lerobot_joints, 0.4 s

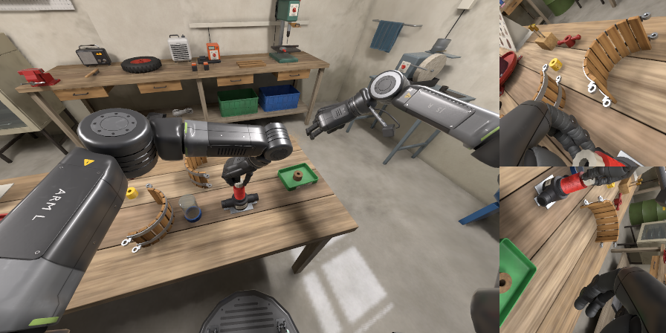R joints 103 57 -94 79 -62 60 89, 592 -307 238, 54 -8 -84, -9 98 -15, 50, tips 15 14 124, 24 79 125, 6 79 125, -10 40 66, -22 39 60. L joints 99 -1 -103 81 82 -111 153, 465 -1 146, 0 0 -100, -29 -96 0, 22, tips 14 -27 124, 24 -64 126, 6 -65 126, -10 -43 56, -22 -42 51. Torso joints 274. Base. Head -4 42. Camera 104 -9 586, 70 -6 -72, -8 -100 0
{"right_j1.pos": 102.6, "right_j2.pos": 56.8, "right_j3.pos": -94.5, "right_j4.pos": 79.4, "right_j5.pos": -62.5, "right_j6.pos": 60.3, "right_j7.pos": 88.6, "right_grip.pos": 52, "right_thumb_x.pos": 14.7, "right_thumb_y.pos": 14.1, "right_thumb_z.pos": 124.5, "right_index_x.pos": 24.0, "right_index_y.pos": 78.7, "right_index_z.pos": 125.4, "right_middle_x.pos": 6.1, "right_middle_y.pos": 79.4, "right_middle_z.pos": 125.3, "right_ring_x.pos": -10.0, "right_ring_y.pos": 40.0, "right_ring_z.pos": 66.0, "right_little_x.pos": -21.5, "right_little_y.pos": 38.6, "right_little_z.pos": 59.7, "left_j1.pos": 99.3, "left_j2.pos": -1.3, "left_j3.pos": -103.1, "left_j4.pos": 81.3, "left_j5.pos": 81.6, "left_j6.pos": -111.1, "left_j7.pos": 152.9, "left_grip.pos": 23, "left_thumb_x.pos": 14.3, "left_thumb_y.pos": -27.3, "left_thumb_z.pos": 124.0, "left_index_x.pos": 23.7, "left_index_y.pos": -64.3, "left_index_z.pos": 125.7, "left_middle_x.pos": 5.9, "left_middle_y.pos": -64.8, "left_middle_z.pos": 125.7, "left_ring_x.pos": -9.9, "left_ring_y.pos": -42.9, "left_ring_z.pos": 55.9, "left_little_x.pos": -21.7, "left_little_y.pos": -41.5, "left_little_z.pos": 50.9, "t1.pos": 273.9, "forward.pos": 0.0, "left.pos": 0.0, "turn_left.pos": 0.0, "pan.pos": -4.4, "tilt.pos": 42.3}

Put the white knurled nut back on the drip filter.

{"right_j1.pos": 102.7, "right_j2.pos": 56.8, "right_j3.pos": -94.4, "right_j4.pos": 79.4, "right_j5.pos": -62.5, "right_j6.pos": 60.4, "right_j7.pos": 88.7, "right_grip.pos": 53, "right_thumb_x.pos": 14.9, "right_thumb_y.pos": 13.7, "right_thumb_z.pos": 124.4, "right_index_x.pos": 24.0, "right_index_y.pos": 78.8, "right_index_z.pos": 125.4, "right_middle_x.pos": 6.1, "right_middle_y.pos": 79.5, "right_middle_z.pos": 125.3, "right_ring_x.pos": -10.0, "right_ring_y.pos": 40.0, "right_ring_z.pos": 65.9, "right_little_x.pos": -21.1, "right_little_y.pos": 39.1, "right_little_z.pos": 59.3, "left_j1.pos": 106.2, "left_j2.pos": 8.4, "left_j3.pos": -109.2, "left_j4.pos": 102.7, "left_j5.pos": 67.3, "left_j6.pos": -90.4, "left_j7.pos": 124.3, "left_grip.pos": 8, "left_thumb_x.pos": 17.0, "left_thumb_y.pos": -47.9, "left_thumb_z.pos": 117.3, "left_index_x.pos": 21.8, "left_index_y.pos": -52.6, "left_index_z.pos": 122.5, "left_middle_x.pos": 5.8, "left_middle_y.pos": -56.2, "left_middle_z.pos": 122.5, "left_ring_x.pos": -10.0, "left_ring_y.pos": -43.2, "left_ring_z.pos": 55.7, "left_little_x.pos": -21.0, "left_little_y.pos": -40.7, "left_little_z.pos": 51.6, "t1.pos": 272.9, "forward.pos": -0.1, "left.pos": 0.0, "turn_left.pos": 0.0, "pan.pos": -4.4, "tilt.pos": 42.3}
